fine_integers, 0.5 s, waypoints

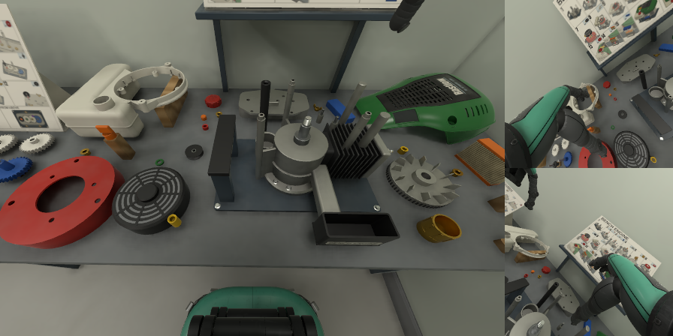R 470 -114 348, 45 21 -87, 79 37 50, 96, tips 15 -12 123, 21 106 124, 4 106 125, -13 107 122, -28 104 102. L 445 182 372, 0 0 -100, -100 0 0, 96, tips 15 12 123, 24 -105 124, 6 -106 125, -10 -40 66, -21 -39 60. Base. Head 0 35. Camera 223 2 361, 58 0 -81, 0 -100 0
46984,-11356,34842,14973,23581,6203,9600,1502,-1208,12305,2110,10569,12422,396,10637,12530,-1254,10676,12160,-2815,10442,10219,44527,18234,37185,22204,-22201,17,9600,1512,1230,12299,2391,-10539,12435,611,-10618,12530,-983,-4037,6627,-2130,-3893,5985,0,0,0,9,6194

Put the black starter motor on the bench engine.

47045,-11542,34782,14984,23589,6219,9600,1492,-1200,12307,2112,10562,12425,393,10631,12533,-1256,10666,12164,-2815,10434,10224,44591,18048,37189,22211,-22203,1,9600,1505,1201,12308,2353,-10555,12428,617,-10619,12530,-985,-4024,6675,-2111,-3891,5979,1157,-4468,2090,25,6188
